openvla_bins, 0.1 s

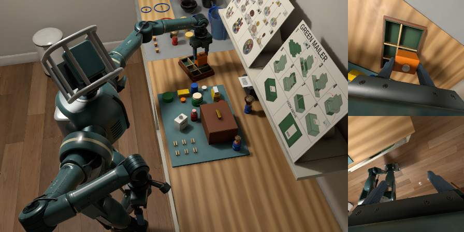R -101 291 1276, 4 69 73, -4 73 -68, 110. L 143 -322 2082, 5 69 72, 90 -35 28, 56. Base. Camera 2242, -4 -69 -73

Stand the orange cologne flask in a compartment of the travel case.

128 128 128 128 128 128 255 128 129 129 128 128 128 108 128 128 128
